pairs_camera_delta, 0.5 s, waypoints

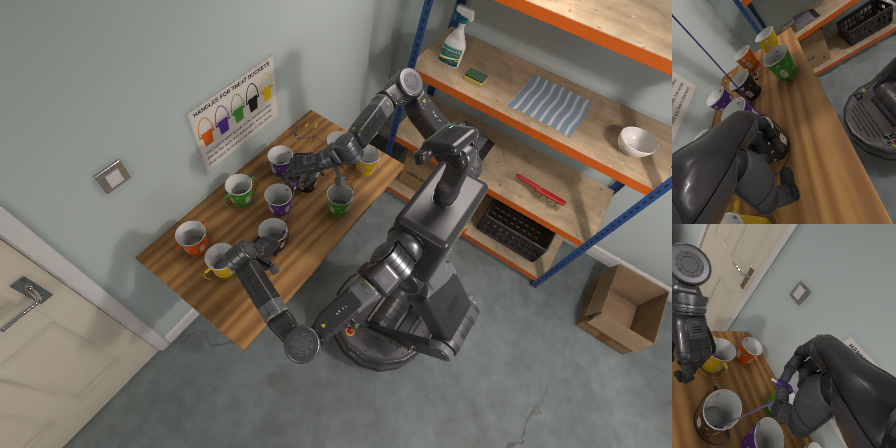R -133 -122 1196, -37 49 79, -93 -16 -34, 0, tips 18 36 106, 19 54 108, 6 45 62, -10 43 56, -22 42 51. L -217 123 1292, -2 54 84, -45 75 -49, 12, tips 17 -28 106, 17 -66 108, 7 -43 74, -10 -40 66, -21 -39 60. Base. Camera 2143, 7 -52 -85

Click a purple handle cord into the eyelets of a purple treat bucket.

R: position x=-29 y=-26 z=-56 rotation rx=+0.1 ry=-0.9 rz=-1.1 grip=+1 thumb thumb_x=+2 thumb_y=+12 thumb_z=-5 index index_x=+3 index_y=-15 index_z=-12 middle middle_x=+0 middle_y=+0 middle_z=+0 ring ring_x=+0 ring_y=+0 ring_z=+0 little little_x=+0 little_y=+0 little_z=+0 | L: position x=+0 y=+1 z=+0 index index_x=+0 index_y=-1 index_z=+0 middle middle_x=+0 middle_y=+0 middle_z=+0 ring ring_x=+0 ring_y=+0 ring_z=+0 little little_x=+0 little_y=+0 little_z=+0 | base forward=+0 left=+0 turn_left=+0.0
